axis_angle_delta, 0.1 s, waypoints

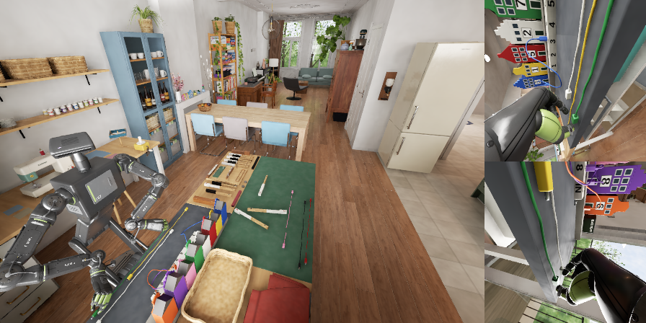R 387 -425 26, 1 -79 -61, 100 0 1, 11, tips 15 28 124, 15 65 125, 7 44 74, -10 40 66, -21 39 60. L 388 92 28, -1 78 -62, -100 -1 1, 11, tips 15 -29 124, 15 -66 126, 7 -43 74, -10 -41 66, -21 -39 59. Base. Camera 1186 -653 1077, -27 82 -51, 95 31 -2

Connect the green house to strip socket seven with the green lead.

right position: -0.1 0.0 -1.6; rotation: 0.11 0.12 0.99 0.5; gripper: 1.1; thumb: 0.0 0.0 0.0; index: 0.0 0.0 0.0; middle: 0.0 0.0 0.0; ring: 0.0 0.0 0.0; little: 0.0 0.0 0.0
left position: 0.0 0.1 -1.6; rotation: -0.69 -0.72 -0.09 0.9; gripper: 1.1; thumb: 0.0 0.1 0.0; index: 0.0 0.0 0.0; middle: 0.0 0.0 -0.1; ring: 0.0 0.0 0.0; little: 0.0 0.0 0.0
base: 0.0 -0.1 0.0
